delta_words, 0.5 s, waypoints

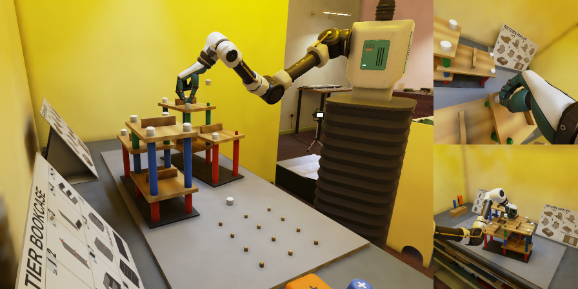R -104 159 1072, -2 100 -1, -100 -2 3, 0, tips 15 40 124, 24 55 126, 6 56 125, -10 40 63, -21 40 57. Base. Camera 450, 0 30 96, 100 -1 0

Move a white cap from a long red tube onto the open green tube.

R left 2 near 2 tipright 1 open 28t500483500i500512500m500510500r500500502l500500502 B500499500
